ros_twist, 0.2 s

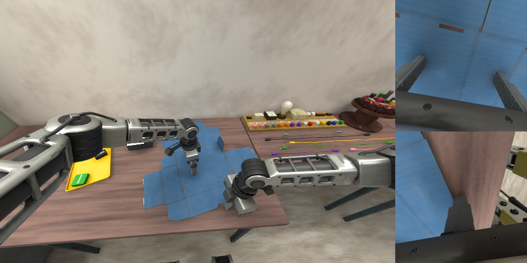R 267 -132 14, -7 19 -98, -99 -17 4, 0. L 464 -3 15, 0 0 -100, 98 22 0, 110. Base. Camera 118 -7 537, 72 -6 -69, -9 -100 0

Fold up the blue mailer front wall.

right_twist: {linear: {x: 0.007, y: -0.003, z: 0.025}, angular: {x: 0.24, y: -0.06, z: 0.39}}
right_gripper: {position: 0.000}
left_twist: {linear: {x: 0.000, y: 0.000, z: 0.000}, angular: {x: 0.00, y: 0.00, z: 0.00}}
left_gripper: {position: 0.110}
cmd_vel: {linear: {x: 0.000, y: 0.000}, angular: {z: 0.00}}
